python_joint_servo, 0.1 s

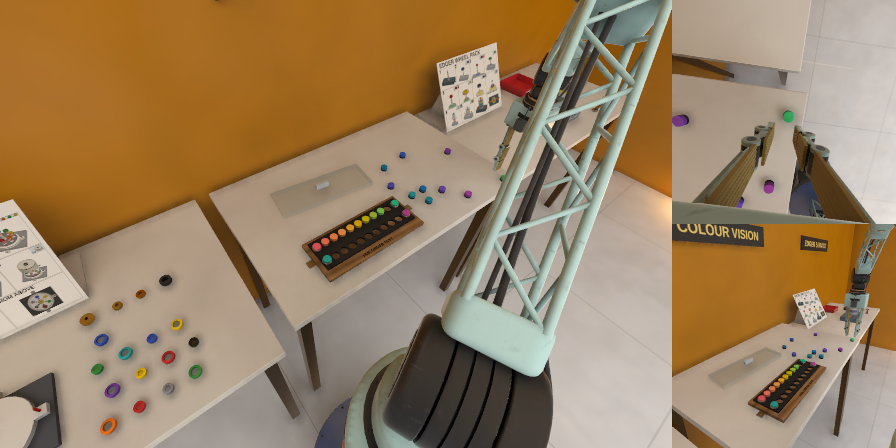R joints 66 57 77 0 47 -156, 413 -852 928, 0 2 -100, -100 0 0, 38. Torso joints 218. Camera 43 164 1645, 53 -38 -76, -58 -81 0
arm.servo_j([1.150, 0.998, 1.339, 0.006, 0.823, -2.727])
arm.gripper.move(0.038)
torso.move(0.218)

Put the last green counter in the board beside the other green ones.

arm.servo_j([1.161, 1.026, 1.302, -0.005, 0.812, -2.731])
